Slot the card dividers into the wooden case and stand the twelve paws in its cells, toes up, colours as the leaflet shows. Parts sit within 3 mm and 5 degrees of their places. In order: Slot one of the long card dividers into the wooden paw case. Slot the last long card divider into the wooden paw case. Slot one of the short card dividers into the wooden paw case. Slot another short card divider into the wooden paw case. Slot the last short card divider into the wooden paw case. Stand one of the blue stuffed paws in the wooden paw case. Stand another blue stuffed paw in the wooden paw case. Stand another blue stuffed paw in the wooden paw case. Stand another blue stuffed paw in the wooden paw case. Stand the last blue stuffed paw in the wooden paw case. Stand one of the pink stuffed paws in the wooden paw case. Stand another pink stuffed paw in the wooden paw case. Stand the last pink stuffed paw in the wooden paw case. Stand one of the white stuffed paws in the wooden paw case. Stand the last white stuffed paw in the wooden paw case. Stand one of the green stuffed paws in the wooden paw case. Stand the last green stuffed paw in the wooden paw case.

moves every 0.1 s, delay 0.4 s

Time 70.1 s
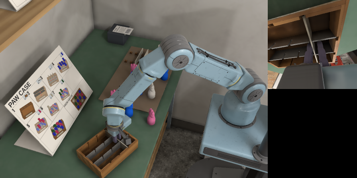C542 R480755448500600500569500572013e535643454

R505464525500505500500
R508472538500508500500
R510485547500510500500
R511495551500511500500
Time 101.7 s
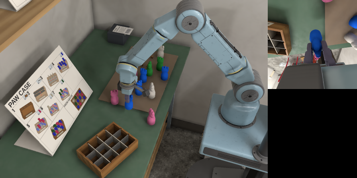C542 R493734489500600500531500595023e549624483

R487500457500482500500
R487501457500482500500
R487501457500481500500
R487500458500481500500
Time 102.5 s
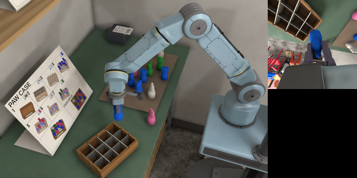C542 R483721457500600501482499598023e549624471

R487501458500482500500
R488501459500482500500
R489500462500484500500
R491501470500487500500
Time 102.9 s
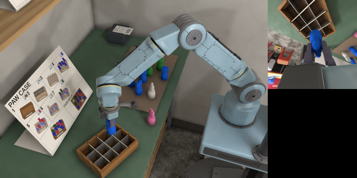C542 R477721439501600500456500590023e543630463

R495505481500492500500
R497509491500496501500
R499506497
R500502499
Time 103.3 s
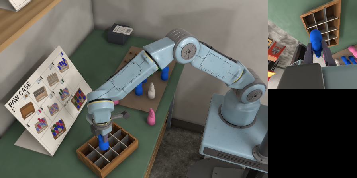C542 R471721421501600501434500575023e538639455

hold
hold
R500505501
R500512501
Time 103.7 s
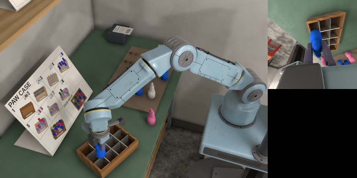C542 R469724416500600501428500569023e536643451

R499522500
R500529500
R500533500
R500532500
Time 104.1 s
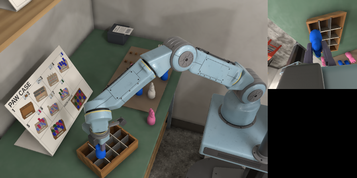C542 R470725416500600501428500569023e536643451

R500529500
R500523500
R500518500
R500512500
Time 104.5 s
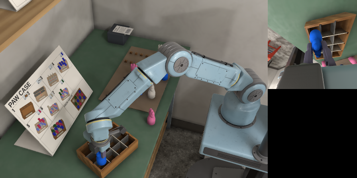C542 R469738416500600501428500569023e533648451

R500506500
hold
hold
R500501500500500500510
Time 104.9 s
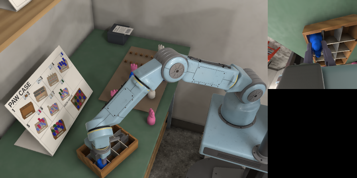C542 R469748416500600501428500569023e530653450

R500501500500500500509
hold
hold
R500500500
R501499499
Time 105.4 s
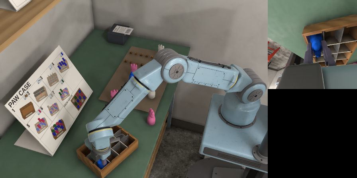C542 R469748416500600501428499569025e529654449

R501495499
R501489499
R501479502
R502468505
R505466516500500500503
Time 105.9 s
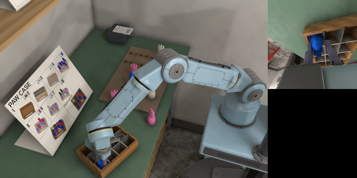C542 R470748416500600501428499569032e530654449

R511477531
R514488544500501500500
R516495550
R517499551
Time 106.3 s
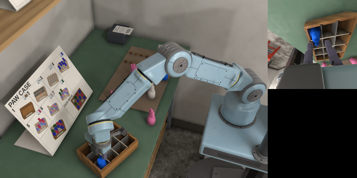C542 R471737417500600501428499569032e532648451

R518500553
R518500553
R518500553
R517500551
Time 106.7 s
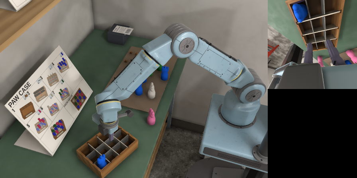C542 R477733436499600501429499570035e538636462

R517500552
R517500552500501500500
R517500552
R518500552
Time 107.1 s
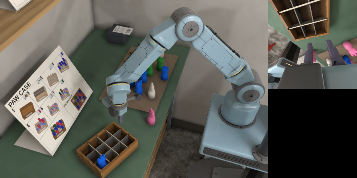C542 R486733459499600501429499570035e544629475

R518500553
R518500552
R517500552
R517500551499501499500
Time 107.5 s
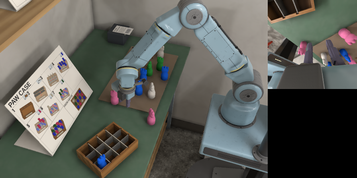C542 R494733481499600500429499571035e550624487

R518500553
R517501549500500500500
R514503542
R510506530
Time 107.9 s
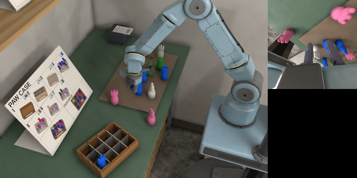C542 R501733501499600500429499571035e557621499

R505511517
R502510505
R500505501
hold
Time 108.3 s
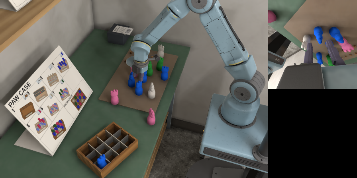C542 R509733524500600500430500571035e562622511

R500500500
hold
R500502500
R500506499
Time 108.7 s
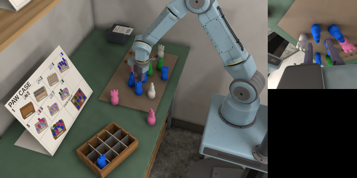C542 R510737526500600500429500571035e562623514

R499513499
R499521499
R499524500
R499521500
R499515501
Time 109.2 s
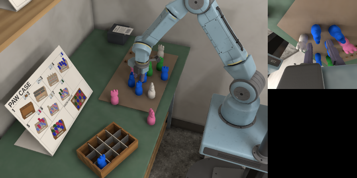C542 R510738526500600500430500571035e561624514

R498508501
R498503501
hold
hold
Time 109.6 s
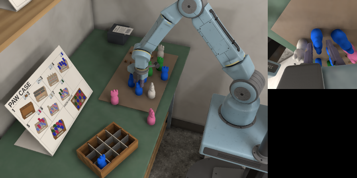C542 R510748526500600500430500571035e556629516

R500500501500500499485
hold
R500500500
hold
hold
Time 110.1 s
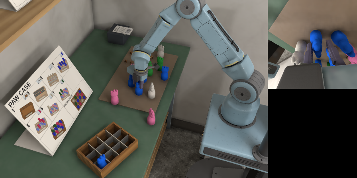C542 R509749526500600500430500571035e554631516

R500500500500500500495
hold
hold
R500494500
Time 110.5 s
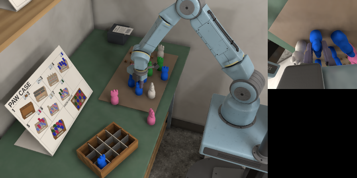C542 R509749526501600500430500571023e554631516

R500486500
R500473498
R499462496
R495455488
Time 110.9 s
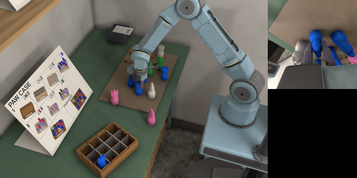C542 R509749526501600500430501571023e554631516

R491455478
R486466467
R482477459500500500500
R479488453
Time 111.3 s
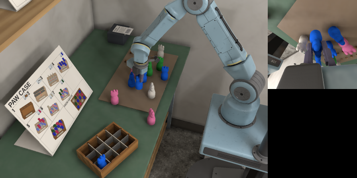C542 R509735525500600500430500571023e560625513

R478495450500499500500
R479499451
R479500451
R480500451
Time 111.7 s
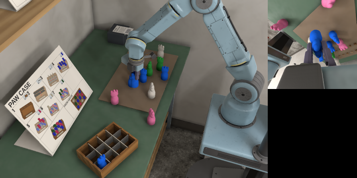C542 R502722510500600500430500571023e564618504

R479500451
R479500451500499500500
R479501451
R482501457
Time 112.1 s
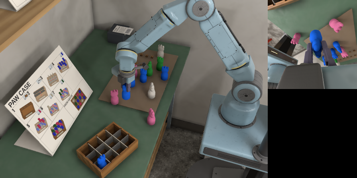C542 R492721488501600500429500570023e557620494

R485501464
R490505476
R495508488
R498506497
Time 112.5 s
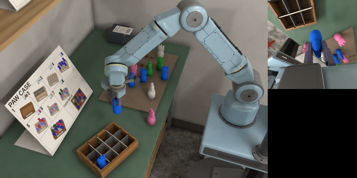C542 R482722468501600501428500570023e549624484

hold
hold
hold
R501505500
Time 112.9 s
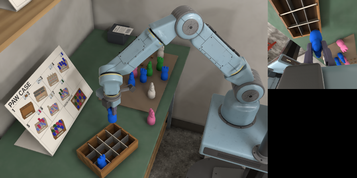C542 R479724459501600500428500570023e544628478

R501512499500500501500
R500522499501501501500
R500529499
R500532499
R501532500
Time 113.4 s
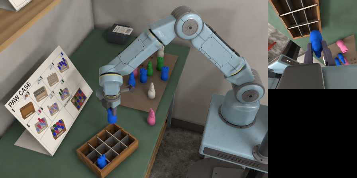C542 R479725459501600500428500570023e544629478

R500528500
R500524500
R500517500
R500512500
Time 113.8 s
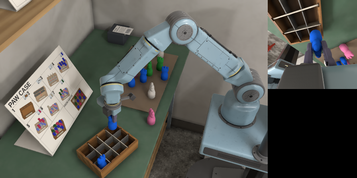C542 R479736458500600501429499570023e539634477

R500506500
R500502500
hold
hold
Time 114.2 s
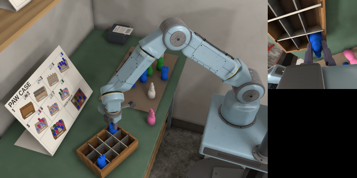C542 R479747458500600501429499570023e535639476

R500501500500500500510
R500501500500500500509
hold
hold
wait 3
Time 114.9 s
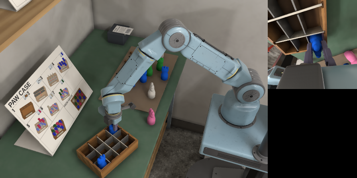C542 R479748458500600501429499570023e534640476

hold
R500500500
R501499499
R501495499
R501489499
R501480501
R501469505500499500500e513484509
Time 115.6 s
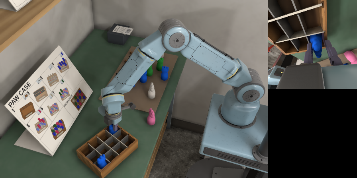C542 R479748458500600501429499570032e534640476

R502467515500496500503
R505475530500493500500
R508488541500491500500
R509496548499490499500
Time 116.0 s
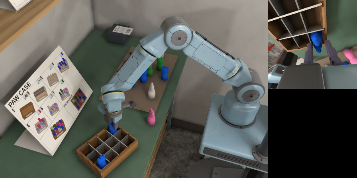C542 R479743458500600501429499570032e537637476

R509499553499489499500
R509500553500488500500
R510500552500488500500
R510500553500488500500
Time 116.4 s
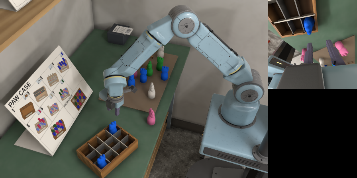C542 R482733469499600501423498563035e543630485

R510500552500488500500
R510500552500489500500
R510500554500489499500
R509500552500489499500
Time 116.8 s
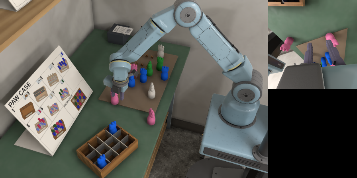C542 R486732492499600500413499549035e548628499

R509501548500489500500
R508503542500490500500
R505507529500493500500
R502511515
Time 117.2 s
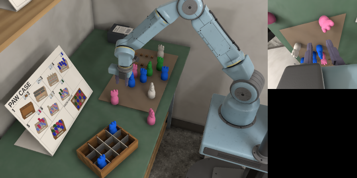C542 R491732515500600500406500533035e554629513

R501510505
R501505501500500500500
R501501500
hold
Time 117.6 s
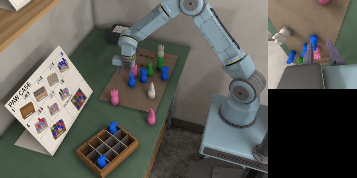C542 R495734533500600500402500519035e558632523

hold
R503499505
R508498512500499500500
R513498519
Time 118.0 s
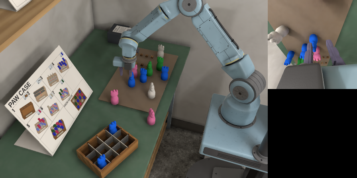C542 R495737534500600500402500518035e557633524

R515500521500499500500
R511511516
R505522508501499500500
R500528502
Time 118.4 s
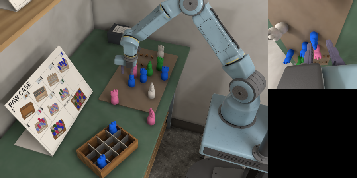C542 R498736538500600500402500517035e559633525

R499527500500500500500
R499518501
R498509501
R498503500
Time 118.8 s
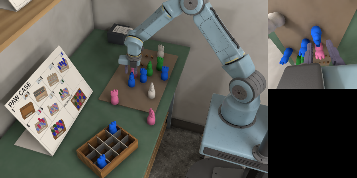C542 R501742543500600500401500516035e560635529

hold
hold
R500500500500500500485
hold
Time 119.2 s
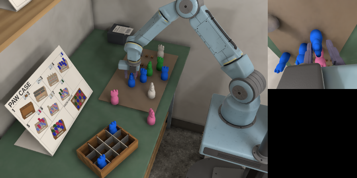C542 R501749543500600500401500516035e557640531

hold
hold
hold
R500500500500500500495
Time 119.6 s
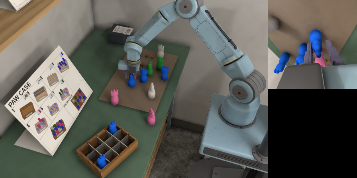C542 R501749543500600500401500516029e556640531

hold
hold
R500494500
R500486500
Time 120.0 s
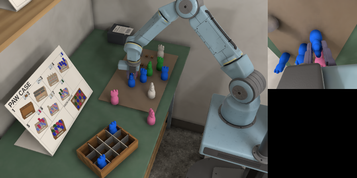C542 R501749543500600500401500516023e556640531

R500474499
R500464496
R498456490500502500500
R496455481500504500500
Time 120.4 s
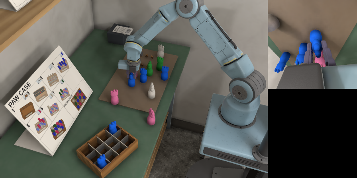C542 R501747543500600500401500516023e557639531

R493463469500505500500
R492474459500507499500
R491486452500508499500
R490495450500508500500
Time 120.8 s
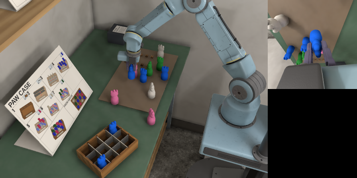C542 R500731540500600500402499518023e562631527

R490499449500508500500
R490500450499508500500
R490500448499509500500
R490500449500509500500
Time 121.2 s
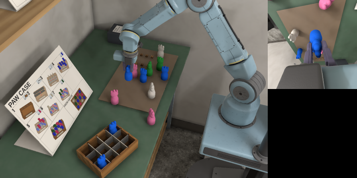C542 R496721522500600501404500529023e563624515

R490500449500508500500
R490500449500508500500
R490500449500508500500
R490500450500508500500
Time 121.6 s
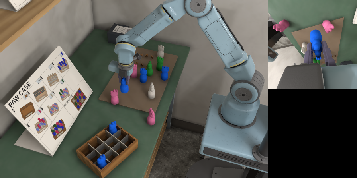C542 R491721500500600500409500541023e558622504

R490500449500509500500
R490500450500509500500
R490500449500508500500
R490500449500508500500
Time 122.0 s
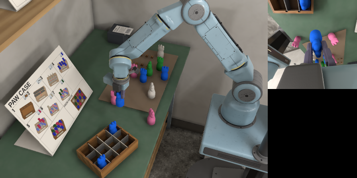C542 R486721477501600500415500552023e552623492

R491500455500507501500
R493502463499506501500
R496505477499504500500
R498508489500502500500e493507496
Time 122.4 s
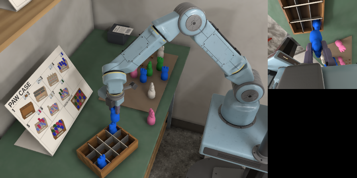C542 R481721455501600500422500563023e547626480

R499506497
hold
hold
R500506500500501500500
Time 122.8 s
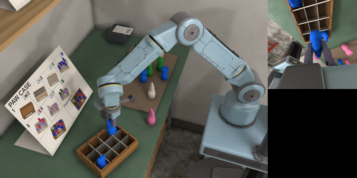C542 R479723442501600500427500569023e543630471

R501513500
R501522500501501500500
R500528500
R499532500
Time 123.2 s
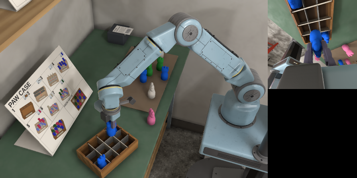C542 R478724441500600500428500569023e542631471

R500532500500500501500
R500528500
R500524500
R500518500
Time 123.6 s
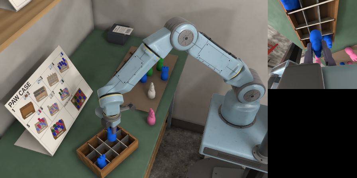C542 R478734441500600501429500570023e539635470

R500511500
R500506500
hold
hold
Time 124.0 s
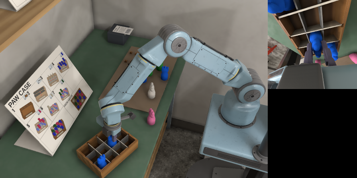C542 R479746442500600501429499570023e534641468

R500501500500500500510
R500501500500500500509
hold
hold
R500500500
